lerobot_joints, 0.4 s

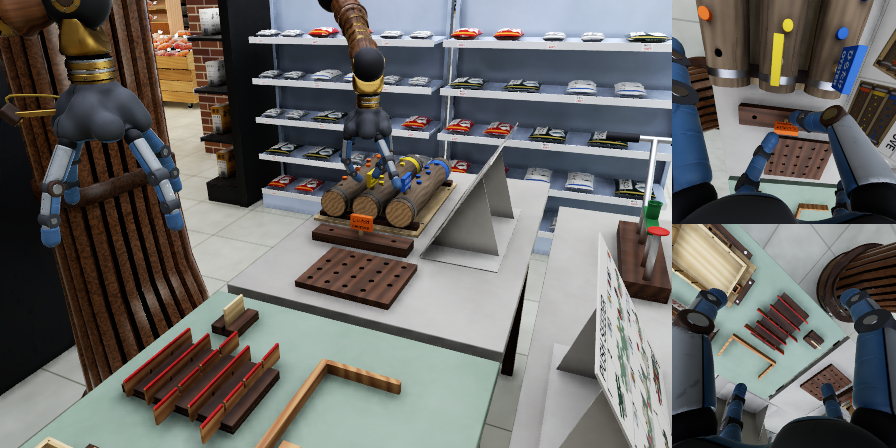R joints 91 60 -102 125 59 -97 -55, 474 -422 339, 0 0 -100, 0 100 0, 195, tips 0 -110 179, 109 0 179, 0 109 179, -109 0 179. L joints 66 66 -121 107 56 -71 -70, 530 300 174, -1 0 -100, 57 82 0, 30, tips 0 25 179, 146 0 158, 0 -25 179, -146 0 157. Torso joints 642. Base. Camera 1100 -882 621, -45 79 -41, 87 48 -2
{"right_j1.pos": 91.5, "right_j2.pos": 60.4, "right_j3.pos": -102.4, "right_j4.pos": 124.9, "right_j5.pos": 58.8, "right_j6.pos": -97.4, "right_j7.pos": -55.4, "right_grip.pos": 100, "right_thumb_x.pos": 0.0, "right_thumb_y.pos": -109.6, "right_thumb_z.pos": 178.9, "right_index_x.pos": 109.4, "right_index_y.pos": 0.0, "right_index_z.pos": 179.0, "right_middle_x.pos": 0.0, "right_middle_y.pos": 109.4, "right_middle_z.pos": 179.0, "right_ring_x.pos": -109.4, "right_ring_y.pos": 0.0, "right_ring_z.pos": 179.0, "left_j1.pos": 65.5, "left_j2.pos": 65.7, "left_j3.pos": -121.1, "left_j4.pos": 106.9, "left_j5.pos": 55.9, "left_j6.pos": -70.9, "left_j7.pos": -70.5, "left_grip.pos": 15, "left_thumb_x.pos": 0.0, "left_thumb_y.pos": 24.6, "left_thumb_z.pos": 178.5, "left_index_x.pos": 146.0, "left_index_y.pos": 0.0, "left_index_z.pos": 157.5, "left_middle_x.pos": 0.1, "left_middle_y.pos": -24.7, "left_middle_z.pos": 178.8, "left_ring_x.pos": -146.2, "left_ring_y.pos": -0.1, "left_ring_z.pos": 157.1, "t1.pos": 642.3, "forward.pos": 0.0, "left.pos": 0.0, "turn_left.pos": 0.0}

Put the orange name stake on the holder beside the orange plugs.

{"right_j1.pos": 91.5, "right_j2.pos": 60.4, "right_j3.pos": -102.4, "right_j4.pos": 124.9, "right_j5.pos": 58.8, "right_j6.pos": -97.4, "right_j7.pos": -55.4, "right_grip.pos": 100, "right_thumb_x.pos": 0.0, "right_thumb_y.pos": -109.6, "right_thumb_z.pos": 178.9, "right_index_x.pos": 109.4, "right_index_y.pos": 0.0, "right_index_z.pos": 179.0, "right_middle_x.pos": 0.0, "right_middle_y.pos": 109.4, "right_middle_z.pos": 179.0, "right_ring_x.pos": -109.4, "right_ring_y.pos": 0.0, "right_ring_z.pos": 179.0, "left_j1.pos": 65.2, "left_j2.pos": 60.2, "left_j3.pos": -118.5, "left_j4.pos": 104.9, "left_j5.pos": 52.4, "left_j6.pos": -73.9, "left_j7.pos": -55.0, "left_grip.pos": 15, "left_thumb_x.pos": 0.0, "left_thumb_y.pos": 25.3, "left_thumb_z.pos": 179.3, "left_index_x.pos": 146.3, "left_index_y.pos": 0.0, "left_index_z.pos": 157.6, "left_middle_x.pos": 0.3, "left_middle_y.pos": -24.2, "left_middle_z.pos": 178.4, "left_ring_x.pos": -146.3, "left_ring_y.pos": -0.1, "left_ring_z.pos": 157.0, "t1.pos": 642.3, "forward.pos": 0.3, "left.pos": 0.1, "turn_left.pos": 0.0}
